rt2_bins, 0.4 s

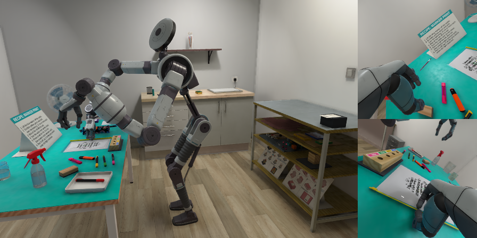R 709 -48 -1, 0 7 -100, 12 99 7, 0, tips 24 44 133, 27 70 135, 9 54 93. L 695 428 258, -1 0 -100, -98 17 1, 40, tips 21 -28 153, 34 -88 154, 9 -89 154. Base. Camera 292 1762 619, -15 -95 -26, -99 16 -3

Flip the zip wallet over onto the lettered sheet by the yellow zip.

0 128 128 128 128 128 128 255 128 126 128 129 124 128 128 128 128 128 128 128 128 128 128 169 128 128 128 128 128 128 128 128 128 128 128 128
